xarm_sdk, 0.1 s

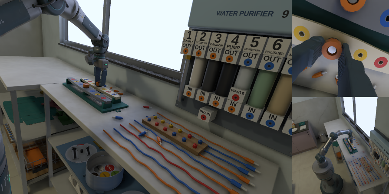R 543 480 906, 0 0 -100, -37 93 0, 30. Base. Camera 292 -493 1197, 50 80 -33, 87 -48 15
arm.set_servo_cartesian([542.6, 480.5, 906.4, 179.8, -0.2, -158.0])
arm.set_gripper_position(286)
base.move(0.0, 0.0, 0.0)

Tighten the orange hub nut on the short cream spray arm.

arm.set_servo_cartesian([550.7, 477.9, 905.7, 179.9, -0.3, -186.0])
arm.set_gripper_position(232)
base.move(0.0, -0.1, 0.0)
